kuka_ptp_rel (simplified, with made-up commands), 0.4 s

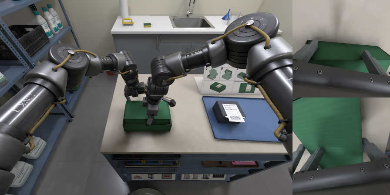R joints 102 3 -121 98 -52 3 95, 505 -16 981, 8 13 -99, -100 2 -8, 96. L joints 91 0 -124 55 -50 30 -27, 624 37 939, -7 -24 -97, -1 -97 24, 110. Torso joints 828. Base. Head 0 48. Camera 128 0 1522, 67 0 -74, 0 -100 0

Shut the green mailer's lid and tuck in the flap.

R: PTP_REL {A1 -1.04, A2 0.30, A3 0.24, A4 -1.78, A5 0.12, A6 3.93, A7 -1.75}
R: GRIP(110.0)
L: PTP_REL {A1 0.11, A2 0.23, A3 0.21, A4 0.58, A5 -0.02, A6 -0.38, A7 0.18}
